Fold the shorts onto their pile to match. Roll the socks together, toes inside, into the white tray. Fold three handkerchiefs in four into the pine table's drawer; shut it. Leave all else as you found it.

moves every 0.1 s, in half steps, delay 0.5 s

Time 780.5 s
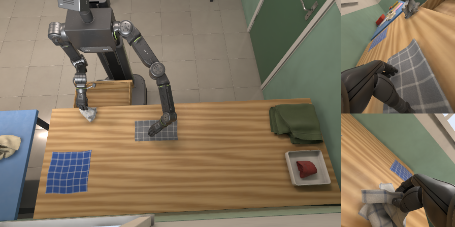C568 R361836398500597477497477403000t514537603i518548605m503546604r489543602l476545592e333835491 L478853364500600500593500538081t512510603i518411604m503410605r489409602l477415587e481785437

R493488497486458497500
R494484494489458497500
R495476489494460499500
R495468484499460498500
R494456478503460501500
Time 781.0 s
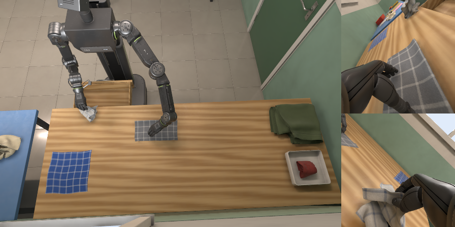C568 R361834398508595469521468408000t514537603i518548605m503546604r489543602l476545592e315833490 L478853364500600500593500538081t512510603i518411604m503410605r489409602l477415587e481785437

R494448475503458501500
R495442477504462502500
R496442482504466502500
R499442487508472505500
R498442489510476508500e470448420
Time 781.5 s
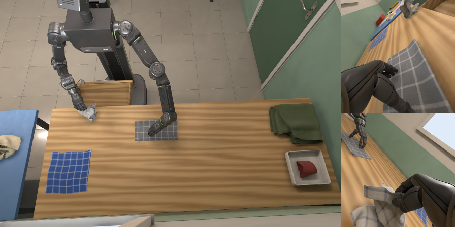C568 R360830395517593468545464418000t514537603i518548605m503546604r489543602l476545592e302829484 L478853364500600500593500538081t512510603i518411604m503410605r489409602l477415587e481785437

R499442491512478512500e467438417
R499442491511480514500e466430418
R500440493510482513500e471428422
R500440493510484513500e478428429
R500442496511484510500e480428437
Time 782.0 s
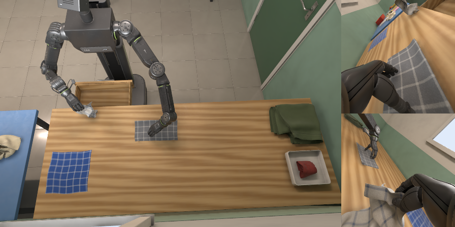C568 R360819391522595477565468431000t514537603i518548605m503546604r489543602l476545592e291820467 L478853364500600500593500538081t512510603i518411604m503410605r489409602l477415587e481785437

R500444496508486509500e484430444
R500450496507488507500e487434452
R500454496507488507500e489440460
R499462498506490506500e493446466
R499470498505492504500e497460476
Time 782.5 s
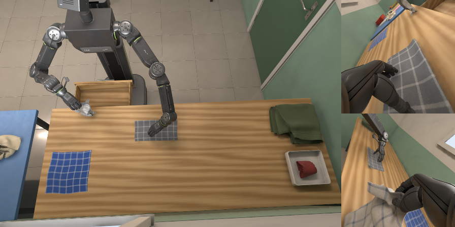C568 R360806389514598488577481439000t514537603i518548605m503546604r489543602l476545592e284803448 L478853364500600500593500538081t512510603i518411604m503410605r489409602l477415587e481784437

R498480501
R498490501501498502500
R499496503
hold
hold
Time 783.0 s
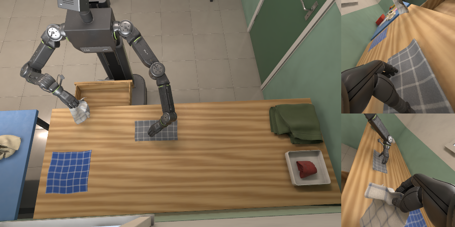C568 R360797388510599494583489445000t514537603i518548605m503546604r489543602l476545592e282791440 L478853364500600500593500538081t512510603i518411604m503410605r489409602l477415587e481784437

hold
hold
hold
hold
hold
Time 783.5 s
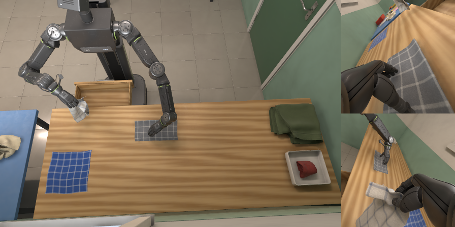C568 R360796388509599494583490446000t514537603i518548605m503546604r489543602l476545592e282790439 L478853364500600500593500538081t512510603i518411604m503410605r489409602l477415587e481784437

hold
hold
hold
hold
hold
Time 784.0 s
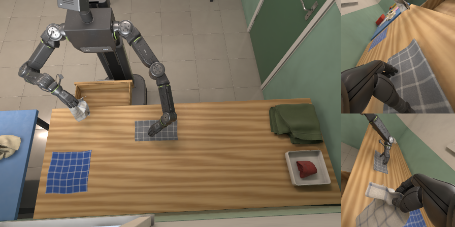C568 R360796388509599494583489446000t514537603i518548605m503546604r489543602l476545592e282790439 L478853364500600500593500538081t512510603i518411604m503410605r489409602l477415587e481784437

hold
hold
hold
hold
hold
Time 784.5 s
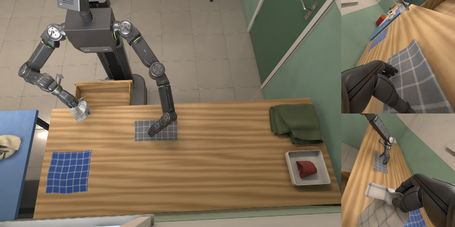C568 R360796388509599494583489446000t514537603i518548605m503546604r489543602l476545592e282790439 L478853364500600500593500538081t512510603i518411604m503410605r489409602l477415587e481784437

hold
hold
hold
hold
hold
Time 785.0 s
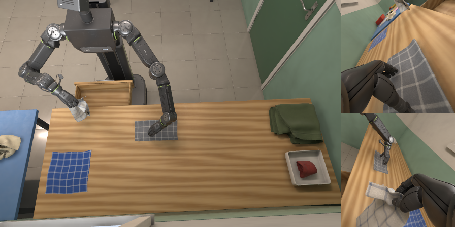C568 R360796388509599494583489446000t514537603i518548605m503546604r489543602l476545592e282790439 L478853364500600500593500538081t512510603i518411604m503410605r489409602l477415587e481784437

hold
hold
hold
hold
R507498515500492500500e496492498
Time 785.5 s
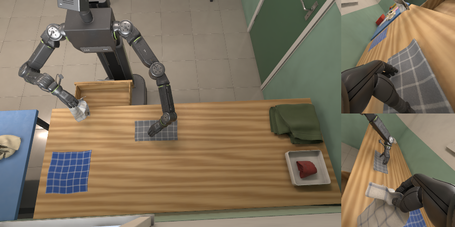C568 R360796388509599494583489446000t514537603i518548605m503546604r489543602l476545592e282790439 L478853364500600500593500538081t512510603i518411604m503410605r489409602l477415587e481784437

R515498528501486502500e490476495
R525498544501478502500e487470494
R528496553502474503500e490468492
R533496562502470503500e491462489
R535496565502468503500e496460486
R538498566502466503500e497456483
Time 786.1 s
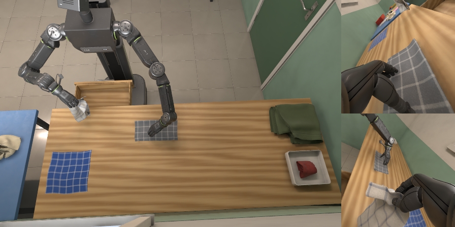C568 R361796389509599495585490448000t514537603i518548605m503546604r489543602l476545592e282790439 L478853364500600500593500538081t512510603i518411604m503410605r489409602l477415587e481784437

R539498567502466503500e502456480
R541498566502468503500i499491497e510468478
R540500565502470503500e516474476
R543504565502476503500e522480475
R545510566502480503500e528490473
